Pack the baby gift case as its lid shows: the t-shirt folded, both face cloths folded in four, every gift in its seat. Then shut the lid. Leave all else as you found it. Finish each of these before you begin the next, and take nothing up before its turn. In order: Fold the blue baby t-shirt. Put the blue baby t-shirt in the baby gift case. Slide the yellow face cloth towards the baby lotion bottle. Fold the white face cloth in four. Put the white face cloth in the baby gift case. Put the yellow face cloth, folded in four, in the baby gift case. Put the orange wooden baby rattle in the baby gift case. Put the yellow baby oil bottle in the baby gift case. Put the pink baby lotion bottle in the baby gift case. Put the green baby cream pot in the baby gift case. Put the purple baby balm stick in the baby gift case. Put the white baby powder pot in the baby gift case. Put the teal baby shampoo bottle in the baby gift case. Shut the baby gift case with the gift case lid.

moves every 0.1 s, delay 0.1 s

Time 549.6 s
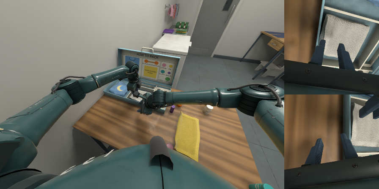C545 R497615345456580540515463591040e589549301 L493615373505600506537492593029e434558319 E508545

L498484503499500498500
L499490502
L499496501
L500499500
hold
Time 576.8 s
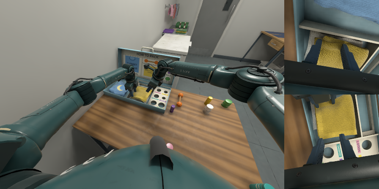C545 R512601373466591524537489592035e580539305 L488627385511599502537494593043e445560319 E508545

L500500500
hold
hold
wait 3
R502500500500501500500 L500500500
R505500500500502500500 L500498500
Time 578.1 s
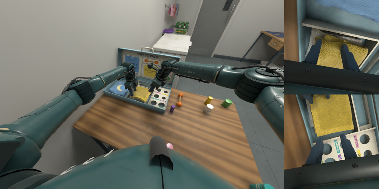C545 R517601373467591526542490590038e585538304 L488623384510599502537494593043e443559319 E508545

R528498500501509502503 L504484499500503501500
R530498500500510502500 L507484498501505500500
R531498500500511502500 L510484498502507500500
R533499500500511502500 L513485498503509501500
R534499500501511502504 L517485497504512501500
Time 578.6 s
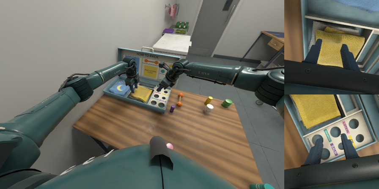C545 R532600373469589533558491581041e597536299 L491615384510599503543493590043e442556320 E508545

R535500499501511502500 L519486497505514500500
R536500499500512502500 L521486497505516500500
R536500500500512503500 L523487497505517501500
R536500500501512503504 L524488497506518501500
R535501499500511502500e517497486 L524490496506518501500
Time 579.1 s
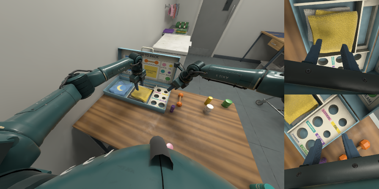C545 R551599374472588540574493567045e608536291 L501607382510599509565487575043e445553321 E508545

R532501499500510502500e513497488 L523493496506517501500
R529502500500510502500 L523497497505517500500
R527503499501509501500 L523500497505517500500
R525503499501508501500 L523502497506517501500
R523503500500508501504 L523504496506517501500
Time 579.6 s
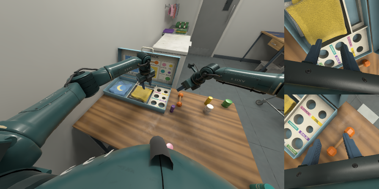C545 R567600373477586545586496551049e616535284 L514604380513598516586481548043e450552322 E508545

R521504500500507501500 L524507496506518501500
R521504500500507501504 L523509497506517501500
R521504499500507501500 L524509496506517500500
R520504499500507501500 L523508496505517500500
R517504499501506501500 L521507497505516501500
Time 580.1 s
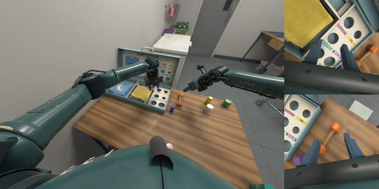C545 R579602373481586548592498539054e620536280 L526608378518596522596479516043e456553321 E508545

R516503500501505501500 L519506497505514501500
R513502500500504501503 L516505497504511500500
R511502500500503501500 L513504498503509500500
R508502500500503501500 L508503499502506500500
R505501500 L506502499501504500500
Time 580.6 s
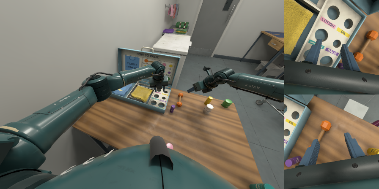C545 R587603373484585550595500531057e622537277 L536611376522594525597479490043e462555320 E508545

R502500500
L501501500500501500500
hold
L500500500
B500500499
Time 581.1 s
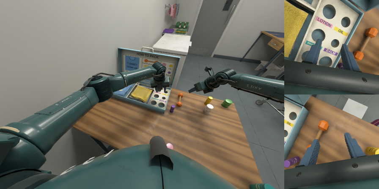C545 R589604373484585551596500529057e622538277 L537612376523594525597480486043e463555319 E508545

B503501489
R500500500 B508501472
B513502455
B516503444
B517503441
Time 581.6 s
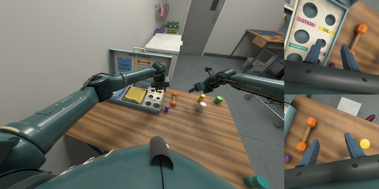C545 R589604373484585551596500529057e621538279 L537612376523594525597479486043e461555317 E508545

B515502446
B511502460
B506501478
hold
hold
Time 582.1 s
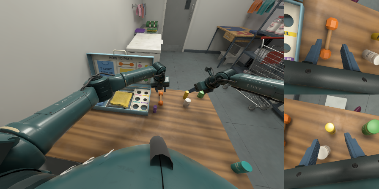C545 R589604373484585551596500529057e622538277 L537612376523594525597480486043e463555319 E508545

hold
hold
hold
R499501502 L500502500
R498503503500500500497 L500504499
R497506506500500500497 L501508499
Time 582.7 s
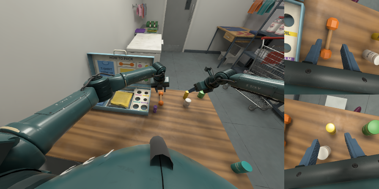C545 R588604374484585551596500529057e622538277 L537612376523594525597480486043e463555319 E508545

R497509508 L501511498500500500497
R496511511 L501514498
R495512512 L501515498
R495513512 L501516497
R496512511500500499497 L502516498500500500497
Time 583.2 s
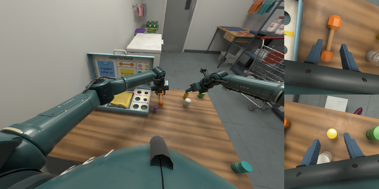C545 R586609379484585551596500529054e618541282 L538619375523594525597480486040e464558318 E508545

R497512509 L502515499
R497512507 L502513500
R498512504 L502512502
R499512502 L502511502
R500512502 L503510502
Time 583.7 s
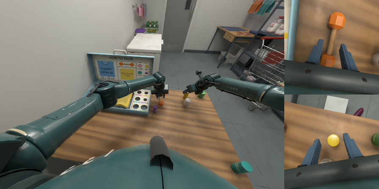C545 R584616383485585550596500529051e613545286 L539626375523594524597480486037e467561316 E508545

R499511502500500500497 L502509503500500500497
R499510502 L502508502
R500508501 L502507502
R500506501 L502505501
R500504501 L501503501
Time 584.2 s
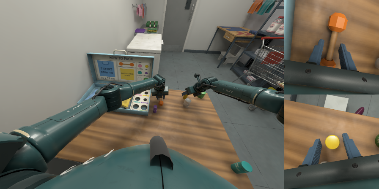C545 R584621384485585550596500529048e611548288 L540631376523594524597479486034e472562314 E508545

L500502501
hold
hold
hold
R500500500500500500496 L500500500500500500496
hold
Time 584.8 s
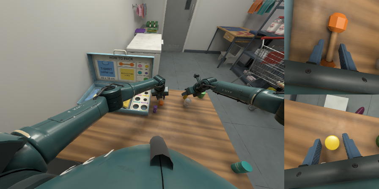C545 R584622384485585550596500529047e610549288 L540631376523594524597479486034e473562314 E508545

R500500500500500500496 L500500500500500500496
L500500500500500500496
R500500500500500500496 L500500500500500500496
L500500500500500500496
R500500500500500500496 L500499500500500500496
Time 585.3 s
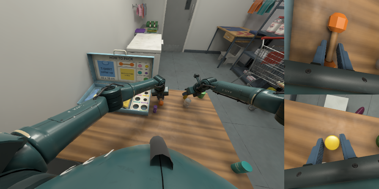C545 R584622384485585550596500529036e610549288 L540631376523594524597479486022e473562314 E508545

L500499500500500500496
R500500500500500500496 L500500500500500500496
L500501500500500500496
R500500500500500500496 L500500500500500500496
L500500500500500500496
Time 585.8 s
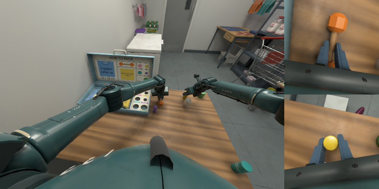C545 R584622384485585550596500529027e610549288 L540631376523594524597479486014e473562314 E508545

R500500500500500500496
L500500500500500500497
L500500500500500500497
L500500500500500500497
L500500500500500500497
L500500500500500500497
L500500500500500500497
L500500500500500500497
L500500500500500500497
L500500500500500500497
L500500500500500500497
L500500500500500500497
R500499500 L500499500500500500497
R500497500 L500497500500500500497
R500494500 L500493500500500500497
R500490500 L500489500500500500497
R500487500 L499486500500500500497
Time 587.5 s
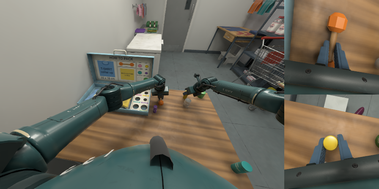C545 R584621384485585551596500529027e611548288 L540630376523594524597479486013e472562314 E508545

R500484500 L499483500500499500497
R499481500 L497480500500498500497
R497481500500499500500 L494478501500496499497
R495482501 L490479501500493499497
R493484500500498500500 L486479502500491500497
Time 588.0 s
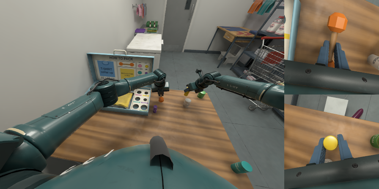C545 R584612384485585551595500530027e613544287 L539620377523594525597479489013e467558317 E508545

R492485500 L481481503500488500497
R490487500500498501500 L478482504500486500497
R489490500500497501500 L476484505500485500497
R488491500500497500500 L474487505500484500506
R487493501500498500500 L473491505500483500500
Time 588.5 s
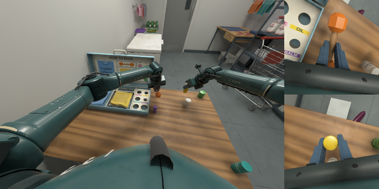C545 R579605384482585550594500533027e613541287 L529610378517594530597479512013e456555320 E508545

R486495501500498500500 L473494506500482500500
R487498500500497500500 L473497507500482500500
R487498500500497500500 L472499507500482500500
R487499500500498500500e495496505 L472500507499483500500
R486499500500498500500 L471500507500483500500
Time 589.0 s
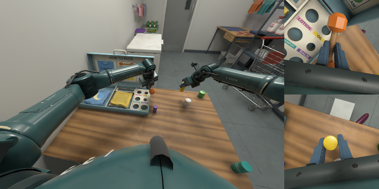C545 R572602384480585549593500538027e611540289 L514607382506594534588479543013e447553321 E508545

R486499500500497500500 L471500508500482501500
R486499500500497500500 L472500507500482500500
R487499500500497500500 L472500507500482500500
R486499500 L472500507500482500500
R486499500500498500500 L472501507500482500500
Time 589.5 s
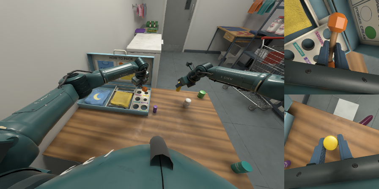C545 R565602384478585548591500542027e608539291 L499608386495594534569479569013e441553321 E508545

R486499501500497500500 L473502508500483500500
R486499501500497500500 L473504508500483500500
R486500500500497500500 L473505509500483501500
R486501500500497500500 L474507510500484501500
R485501500500497500500 L476509511500484500500
